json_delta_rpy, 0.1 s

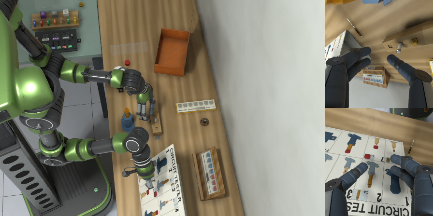R 321 -431 1097, 0 0 -100, 5 100 0, 42, tips 0 -30 145, 12 29 147, -12 29 146. L 479 -148 983, -8 -51 -86, 80 47 -36, 29, tips 0 24 145, 12 -22 147, -12 -22 147. Camera 96 -885 2705, 24 38 -89, 89 -46 4

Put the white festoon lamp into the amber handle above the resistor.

{"left": {"position": {"x": 4.8, "y": 0.1, "z": -5.8}, "rotation": {"roll": 3.9, "pitch": -1.3, "yaw": -2.8}}}
